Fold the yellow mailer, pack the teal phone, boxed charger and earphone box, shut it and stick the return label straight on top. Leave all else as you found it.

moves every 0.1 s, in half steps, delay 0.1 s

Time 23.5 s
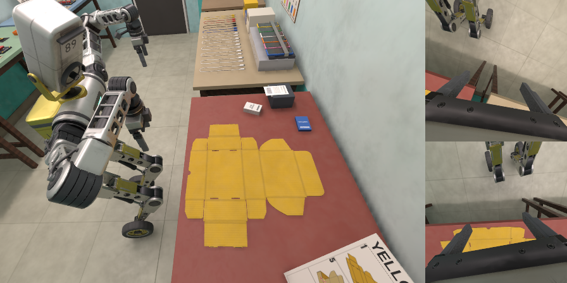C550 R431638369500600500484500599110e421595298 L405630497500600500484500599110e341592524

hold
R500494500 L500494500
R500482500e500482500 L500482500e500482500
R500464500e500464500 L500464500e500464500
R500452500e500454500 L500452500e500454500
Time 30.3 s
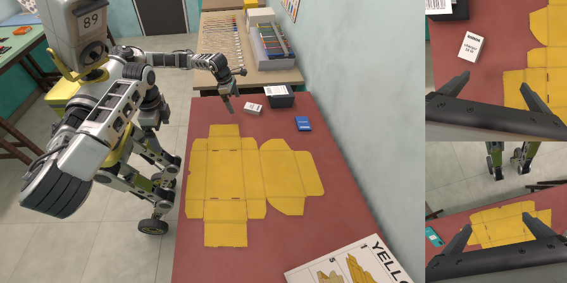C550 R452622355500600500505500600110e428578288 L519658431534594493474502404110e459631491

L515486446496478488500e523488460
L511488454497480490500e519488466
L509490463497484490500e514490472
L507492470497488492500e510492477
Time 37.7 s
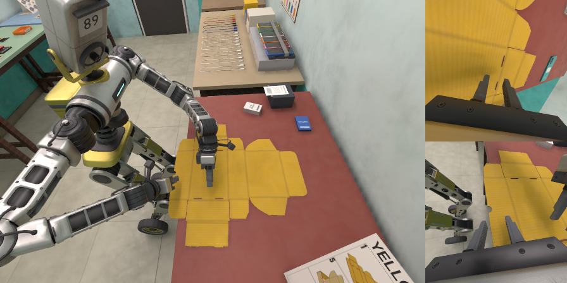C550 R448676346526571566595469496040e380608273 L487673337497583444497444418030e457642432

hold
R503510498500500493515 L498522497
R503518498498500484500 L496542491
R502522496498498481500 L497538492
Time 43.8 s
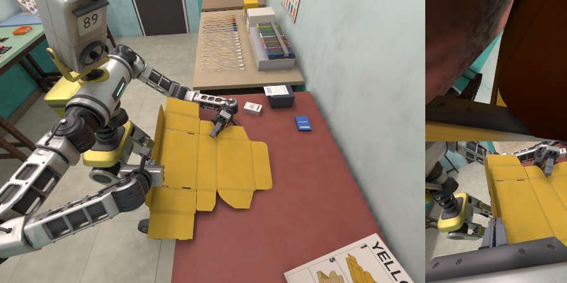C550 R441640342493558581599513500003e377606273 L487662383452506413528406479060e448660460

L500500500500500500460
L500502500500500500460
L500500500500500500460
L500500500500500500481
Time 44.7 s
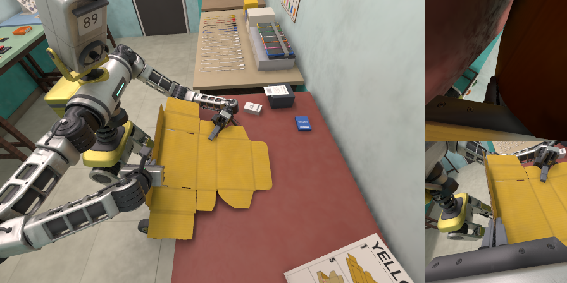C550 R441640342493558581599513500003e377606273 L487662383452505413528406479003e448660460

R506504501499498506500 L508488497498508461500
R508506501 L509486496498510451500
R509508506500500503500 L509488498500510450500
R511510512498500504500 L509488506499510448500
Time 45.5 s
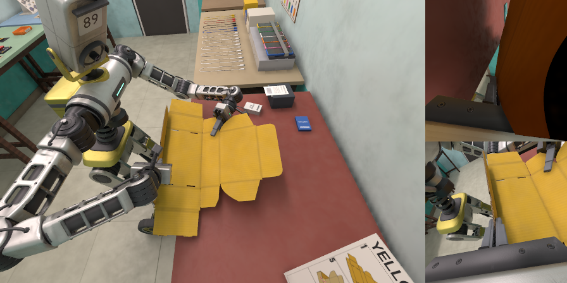C550 R445644346489559580598519500003e385606272 L491658385453532418465408484003e454654463

R521522524 L512500516495510451500e500500513
R522524523497500502500 L509504516495508451500e496502518
R522524523495500504500 L509504516495508451500e494502522
R525526524495500504500 L510508517494508452500e490506523
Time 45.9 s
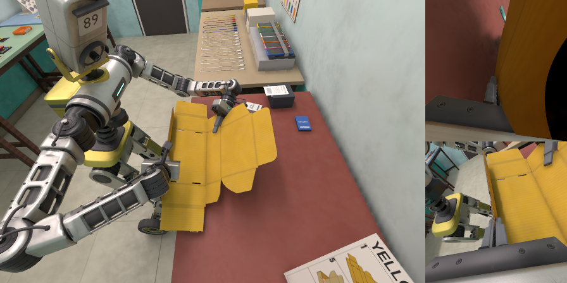C550 R449649351487562578598521500003e394607272 L494658388462544419433426491003e454653466

R527530522494500502500 L510512517494508452500
R527532522494500502500 L510514517493506450500
R527532522494500502500 L510516517493506450500
R530534523492500503500e550502510 L510516517494506452500
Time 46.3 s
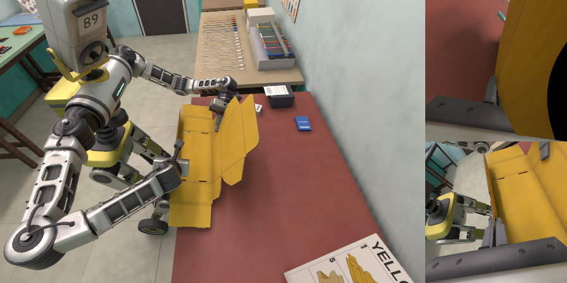C550 R456656357485565575597523500003e407609274 L497661393478552417409458498003e450656473

R532536523494500505500e552502513 L513520518492506453500
R536542525492500503500 L518528521491504459500
R540550527490500503500 L525534524489502463500
R544552529490500503500 L528538527489502463500
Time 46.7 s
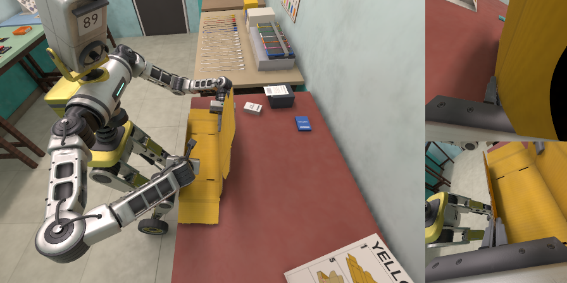C550 R464665362483568571597526498003e420611278 L501666397492551414401489503003e445660478

R543550527490500503500 L526538525490502467500
R528532517 L516524515493502480500
L505510504
hold
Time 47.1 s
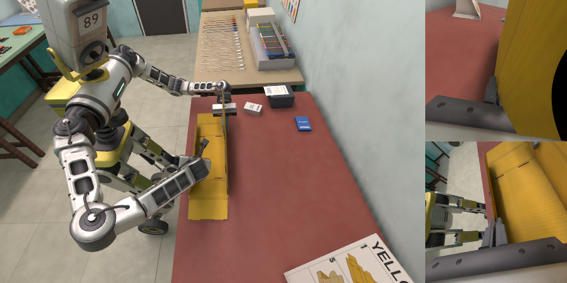C550 R470672366481571568596528497003e428613282 L505672401499547412400505503003e441662479

L499500498500500500500
hold
hold
R517502500499500496532
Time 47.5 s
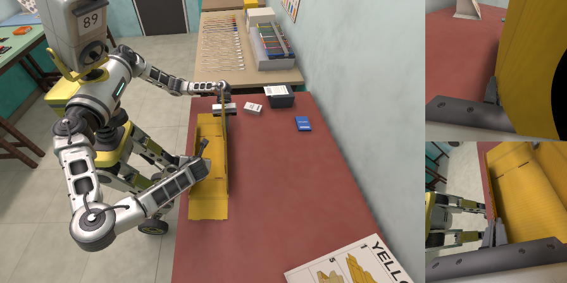C550 R470672366482571568596527497003e428613282 L505672401500547412400506503003e441662480

R533502500498500491500
R544502499499500488500
R544504499499500488500
R543514497500502490500
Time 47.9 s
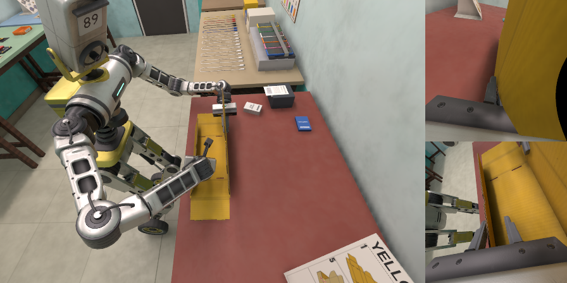C550 R476673365485573567597522498036e431614283 L505672401501548412400506502003e441662480

R540524500501502492500e517506512
R534534499
R527536500
R522536499
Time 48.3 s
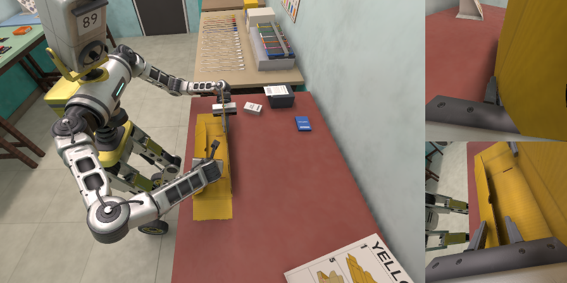C550 R482676365487572568598520499039e435615286 L506672402503547412400507501003e441662480

R518536497497504492500
hold
hold
R515532496496504491505
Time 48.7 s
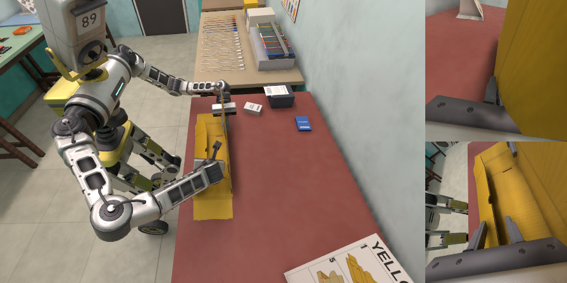C550 R483676366485571569598521499040e436616287 L505672402503547412400507501003e441662480

L494500492
hold
hold
hold
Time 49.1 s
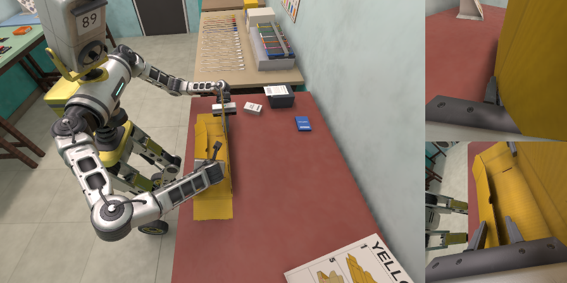C550 R483676366485571569598521500039e436616288 L505672402503547412400507501003e441662480

hold
R513530498
hold
hold
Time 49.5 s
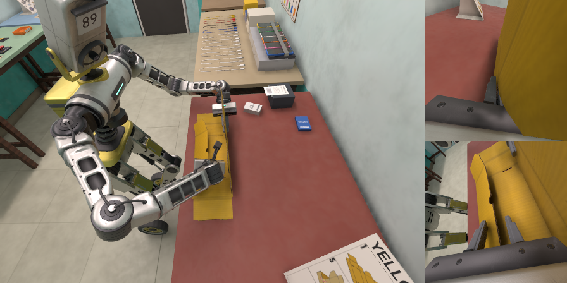C550 R483677366485571569598521499039e436616288 L505672402503547412400507501003e441662480

hold
hold
hold
hold
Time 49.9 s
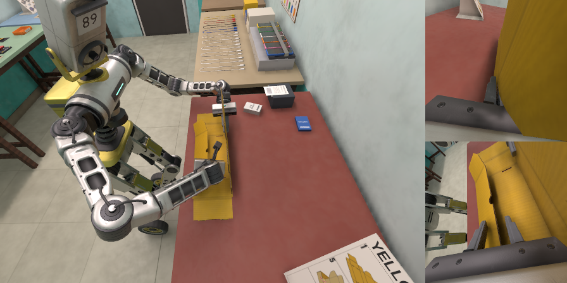C550 R483677366485571569598521499039e436616288 L505672402503547412400507501003e441662480

hold
hold
hold
hold
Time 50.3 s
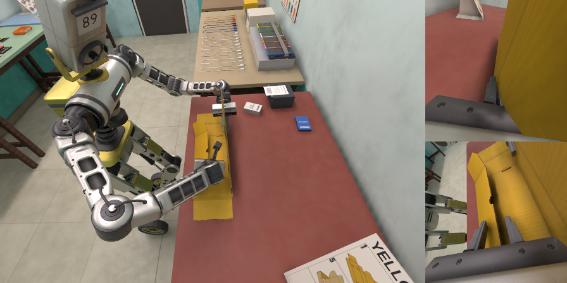C550 R483677366486571569598521499038e436617288 L505672402503547412400507501003e441662480

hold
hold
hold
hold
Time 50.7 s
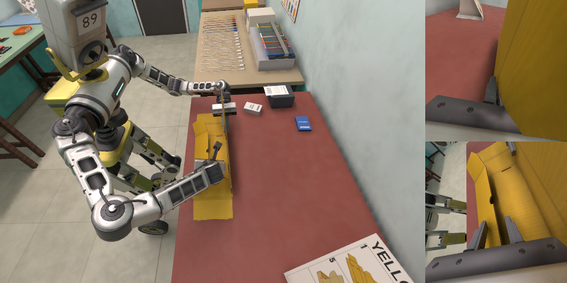C550 R483677366486571569598520499038e436617288 L505672402503547412400507501003e441662480

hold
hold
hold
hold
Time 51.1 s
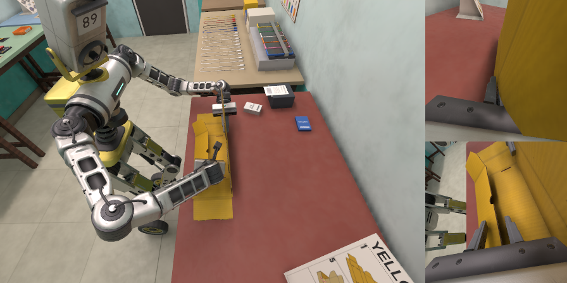C550 R484677366486571568598520499038e436617288 L505672402503547412400507501003e441662480

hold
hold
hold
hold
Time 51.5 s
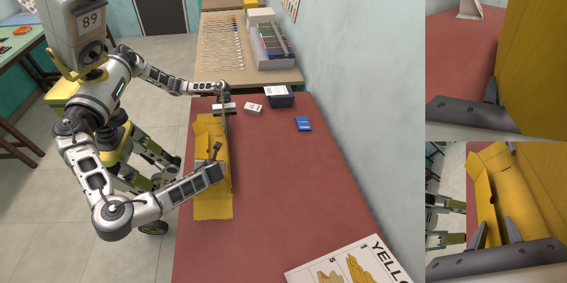C550 R484677366486572568598520499038e436617288 L505672402503547412400507501003e441662480

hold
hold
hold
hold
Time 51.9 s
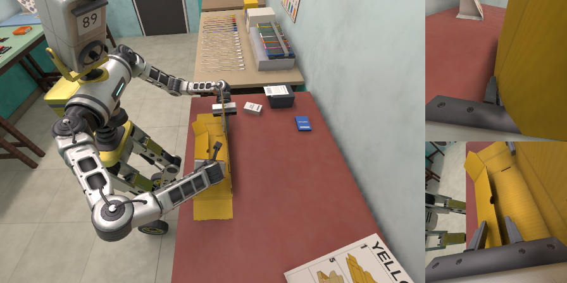C550 R484677366486572568598520499038e436617288 L505672402503547412400507501003e441662480

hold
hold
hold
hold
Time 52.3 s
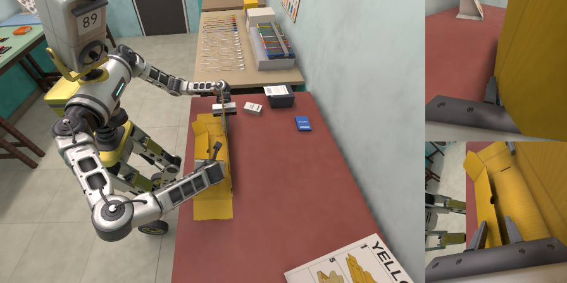C550 R484678366486572568598520499038e436617288 L506672402503547412400507501003e441662480

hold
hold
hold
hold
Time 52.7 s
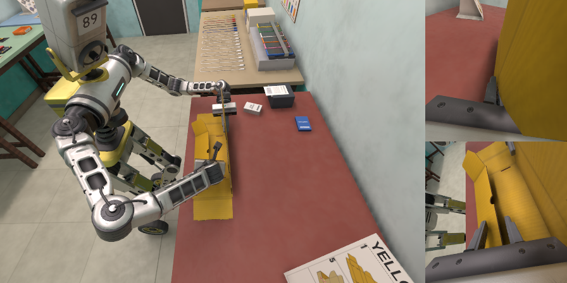C550 R484678366486572568598520499038e436617288 L506672402503547412400507501003e441662480

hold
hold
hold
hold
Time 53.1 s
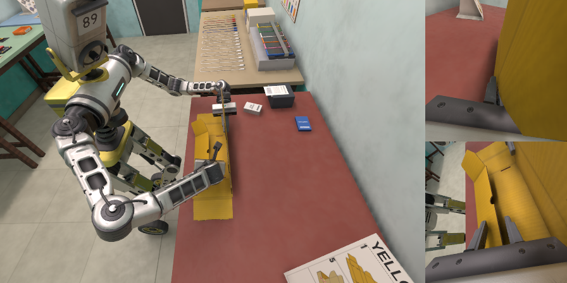C550 R484678366486572568598520499038e436617288 L506672402503547412400507501003e441662480

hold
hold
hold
R486486498496504488528
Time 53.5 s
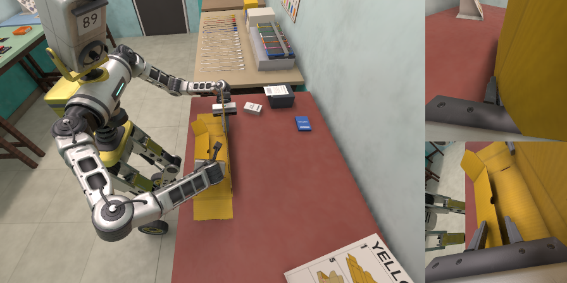C550 R484678366487572568598520499037e436617288 L506672402503547412400507501003e441662480

R463454498496504481500
R446432501499502478500
R440426500500500480500
R435436494501500484500
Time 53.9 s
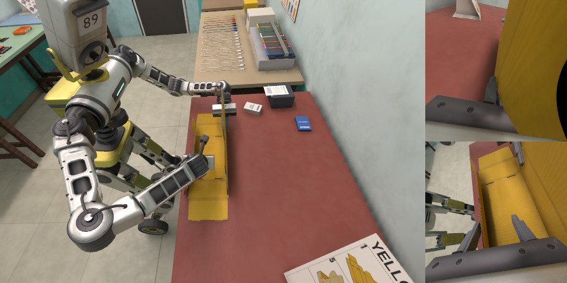C550 R474666365498574567600506497065e424610280 L505672401499547412400505503003e441662479

R432450486502500486500
R430472467507500492500
R432490446510498497500
R432502436511498502500
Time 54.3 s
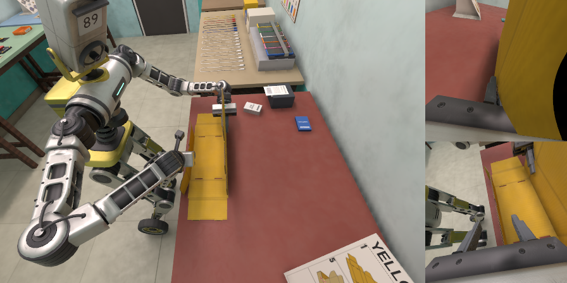C550 R461659361503572569600499496065e410608274 L505672401499547412400505503003e441662479

R431506435511498502500
R431508435513500500500
R436506438511500502500e398492507
R459504463e440498507
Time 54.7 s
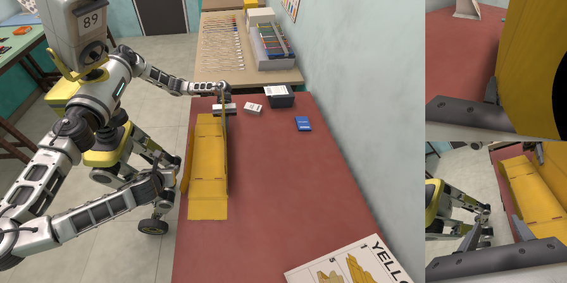C550 R446659346504566575600499496065e385606272 L505672401499547412400505503003e441662479

R486502488503498500500e481500502
Re502500499
hold
hold
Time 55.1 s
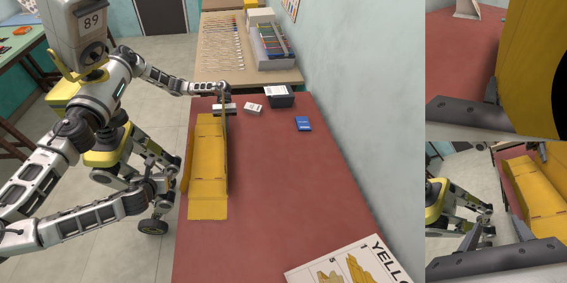C550 R443660343503564577600499497065e377606273 L505672401499547412400505503003e442662479

R503532488518500501500
R506564475538500501500
R507580467546500501500
R513574470542500499500
